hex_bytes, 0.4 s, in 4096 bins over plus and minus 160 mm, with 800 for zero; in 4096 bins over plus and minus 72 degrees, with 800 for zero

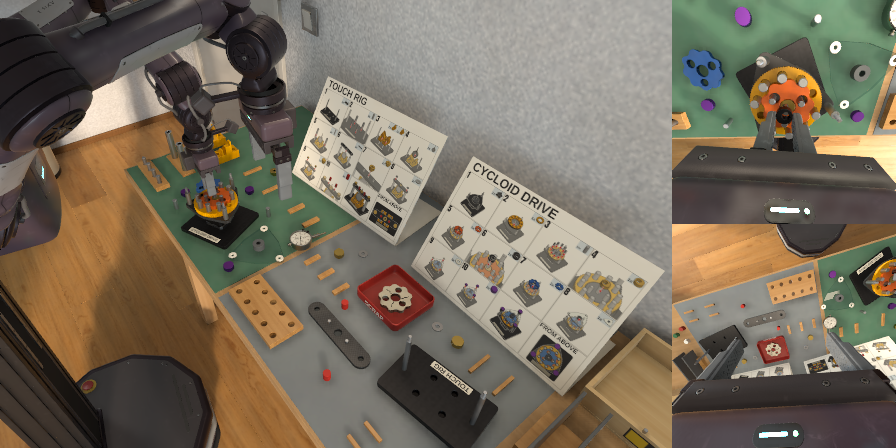R -107 469 631, 0 100 0, -45 0 89, 110. L -317 741 929, 0 100 0, 51 0 -86, 21. Base. Camera 869, 0 68 73, 100 0 0

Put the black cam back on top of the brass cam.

8008008008008008000007FC7FA8C67FC7FA7F7FF8800800800
